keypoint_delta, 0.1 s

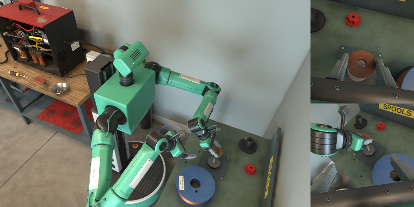R 152 894 628, 70 62 35, 37 10 -92, 110. L 342 1062 709, 62 74 -27, -41 1 -91, 54. Base. Camera 1204, 0 70 71, 100 0 0

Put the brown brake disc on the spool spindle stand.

R500500501500500499500500499 L500512500504499509496500490 B500500500
